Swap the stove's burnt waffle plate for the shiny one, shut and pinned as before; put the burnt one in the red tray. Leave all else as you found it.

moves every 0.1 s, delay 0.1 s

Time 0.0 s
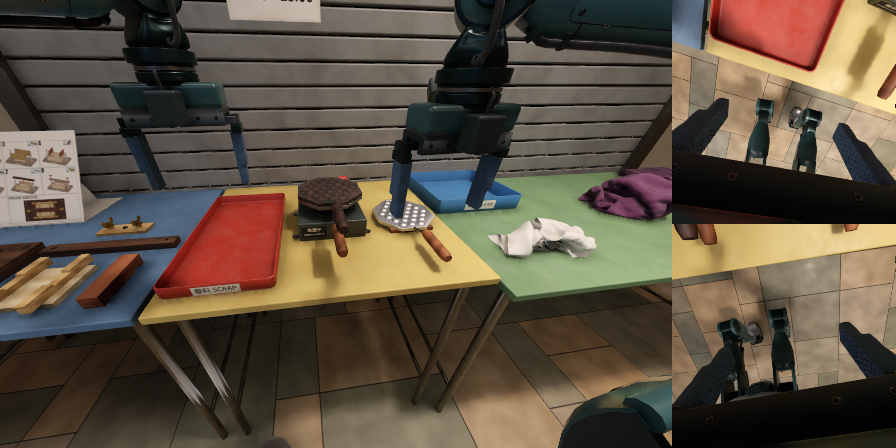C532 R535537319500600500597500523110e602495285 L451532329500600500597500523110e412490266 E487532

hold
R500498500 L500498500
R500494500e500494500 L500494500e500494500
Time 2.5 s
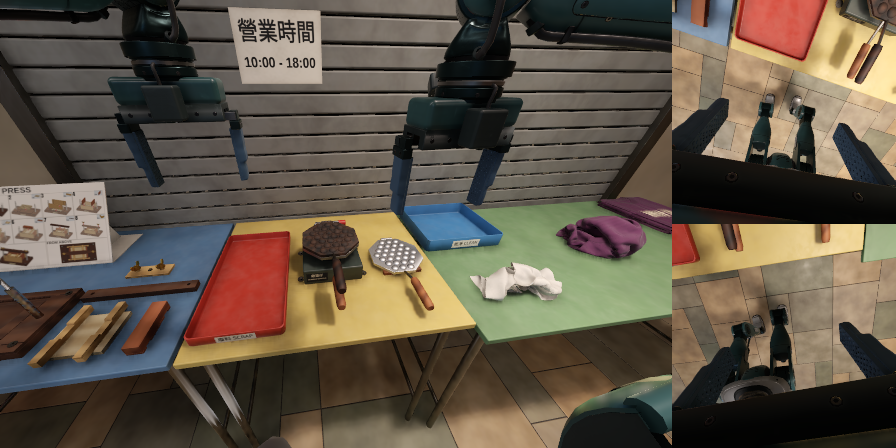C532 R535537319500600500597500523110e602495285 L451532329500600500597500523110e412490266 E487532

hold
hold
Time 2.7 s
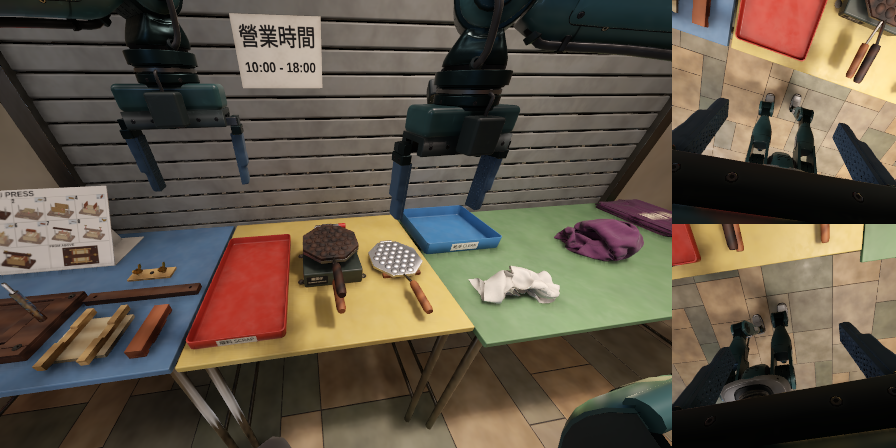C532 R535537319500600500597500523110e602496285 L451532329500600500597500523110e412491266 E487532

hold
hold
B501499500
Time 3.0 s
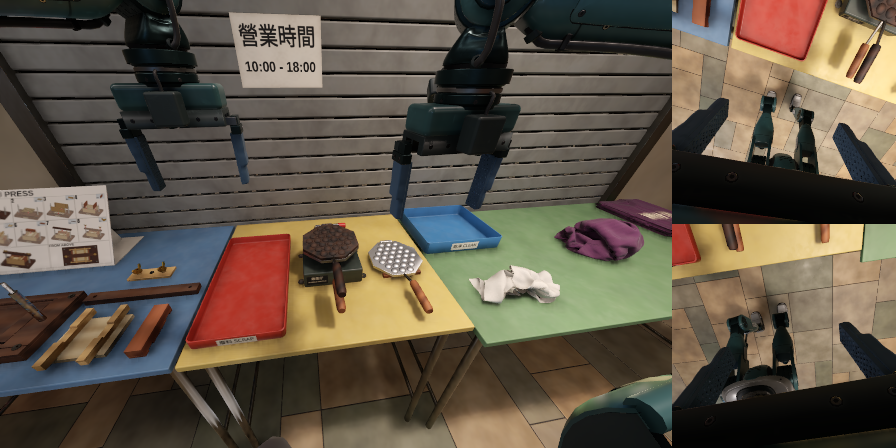C532 R535537319500600500597500523110e602495285 L451532329500600500597500523110e412490266 E487532

B509497498
B521492495
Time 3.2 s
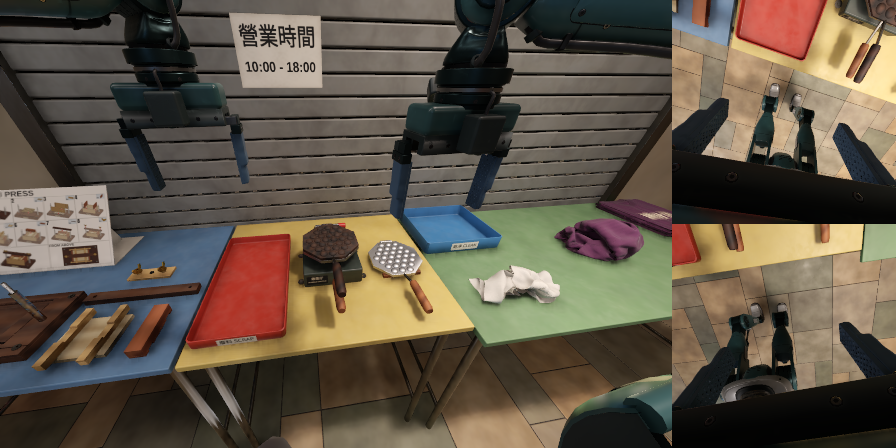C532 R535537319500600500597500523110e602495286 L451532329500600500597500523110e412490267 E487532

B533487493
B544483491
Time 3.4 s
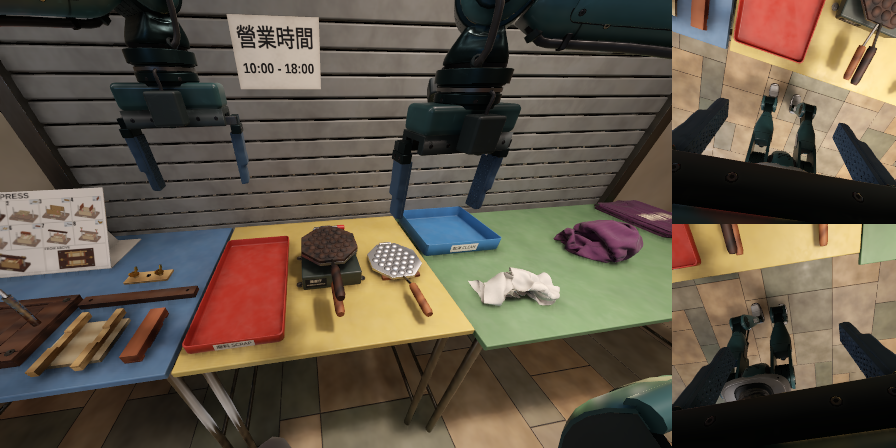C531 R535537319500600500597500523110e603495288 L451532329500600500597500523110e413491269 E487532

B551480489
B555478488
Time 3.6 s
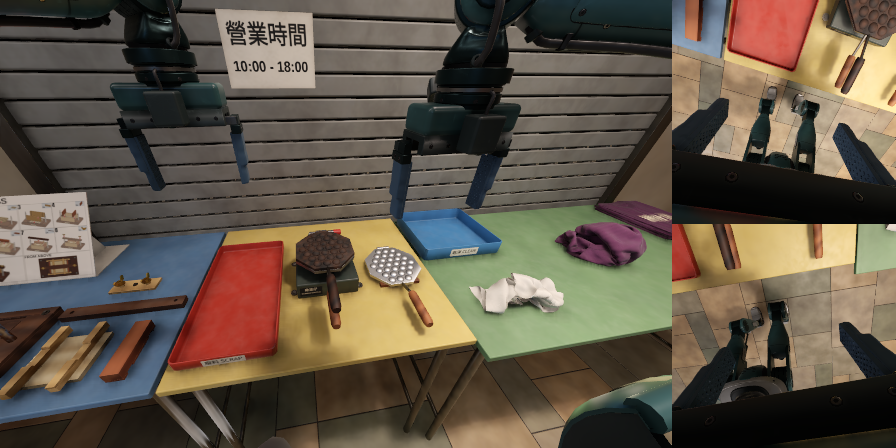C532 R535537319500600500597500523110e603495288 L451532329500600500597500523110e413490270 E487532

B555478488
B553479488
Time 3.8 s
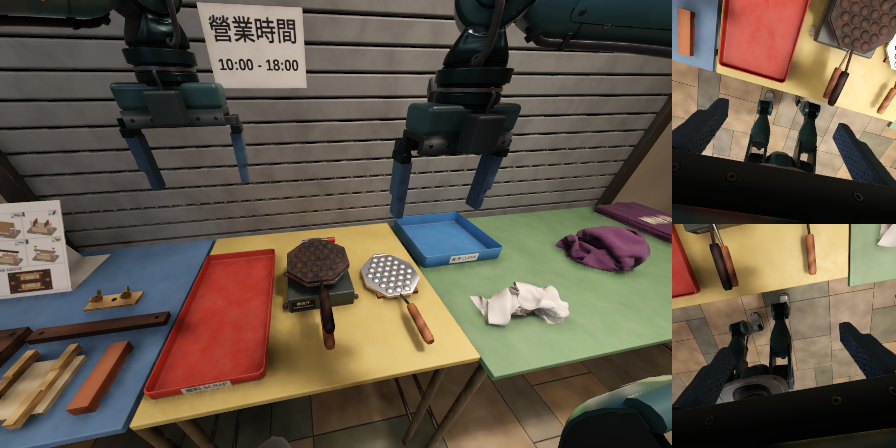C532 R535537319500600500597500523110e603495288 L451532329500600500597500523110e413490270 E487532

B548481489
B539484491
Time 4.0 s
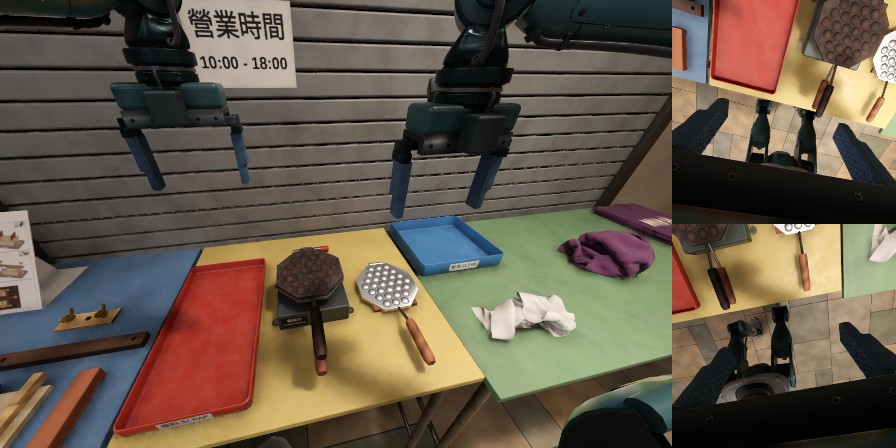C532 R535537319500600500597500523110e602495287 L451532329500600500597500523110e413490269 E487532

B528489494
B516494497
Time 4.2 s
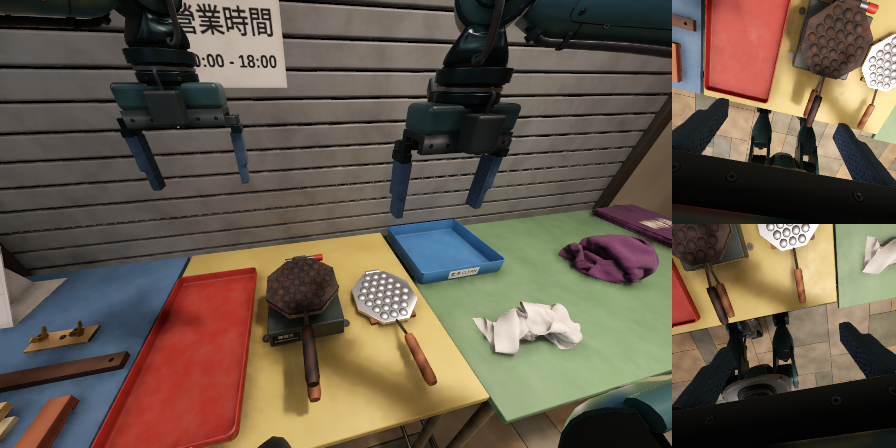C532 R535537319500600500597500523110e602495286 L451532329500600499597500523110e413490267 E487532

hold
hold
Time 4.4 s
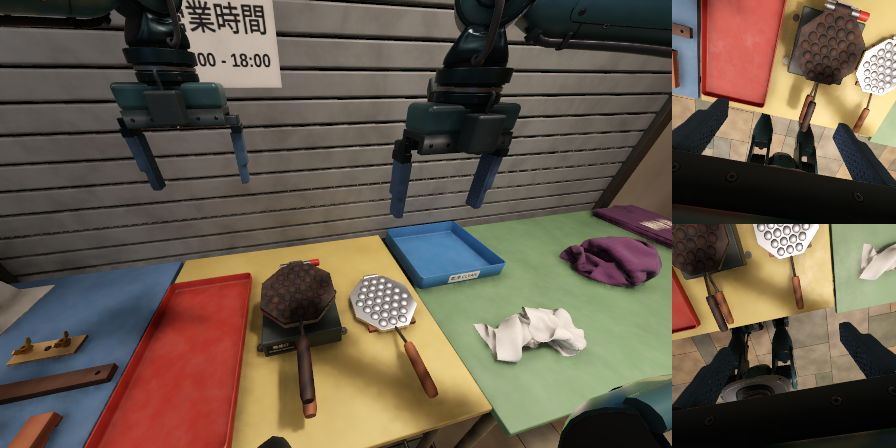C532 R535537319500600500597500523110e602495285 L451532329500600499597500523110e412490265 E487532

hold
hold
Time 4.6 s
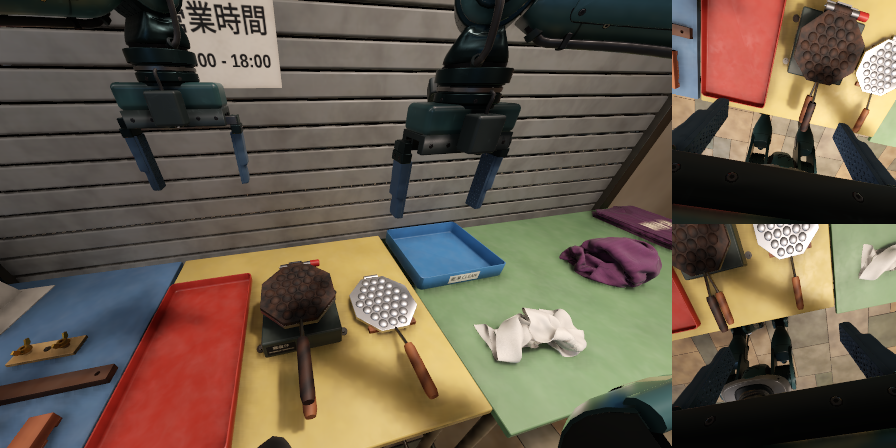C532 R535537319500600500597500523110e602495285 L451532329500600500597500523110e412490266 E487532

hold
hold
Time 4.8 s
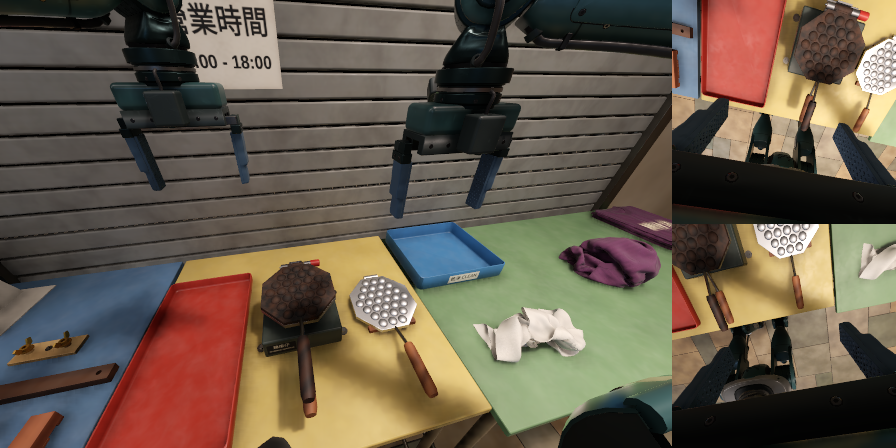C532 R535537319500600500597500523110e602495285 L451532329500600500597500523110e412490266 E487532

hold
hold
E513512
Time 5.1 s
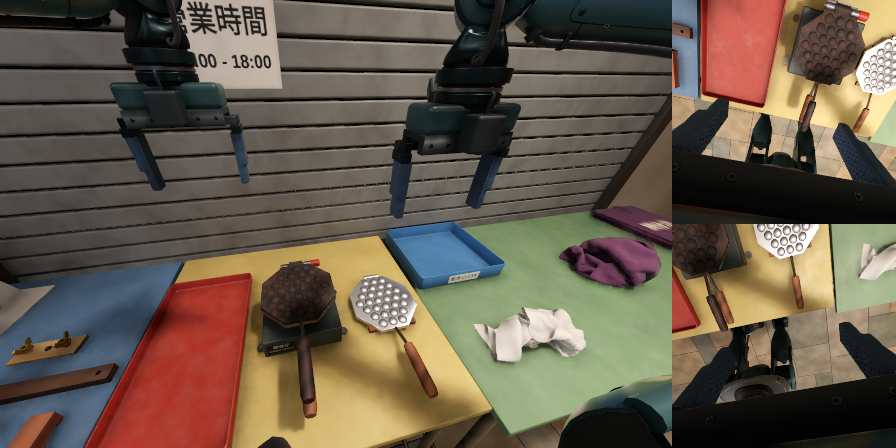C532 R535537319500600500597500523110e602495285 L451532329500600500597500523110e412490266 E487532

E534533
E551550
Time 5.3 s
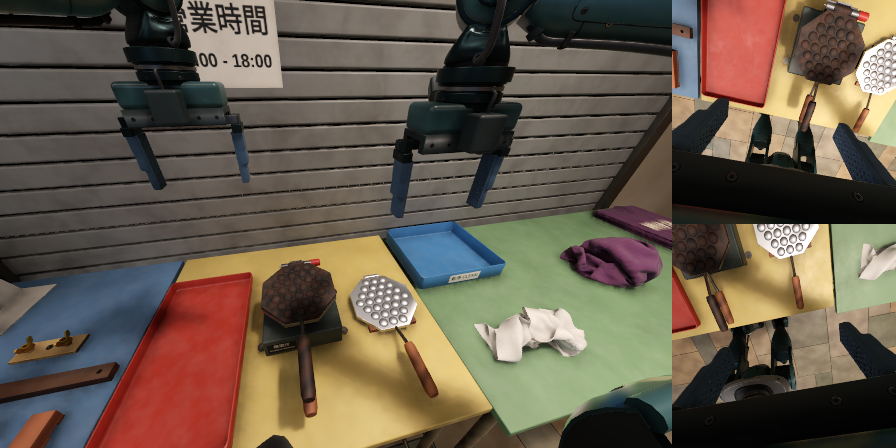C533 R537536318500600500598500520110e603495283 L453531331500600500598500520110e413490269 E488533

E551550
hold
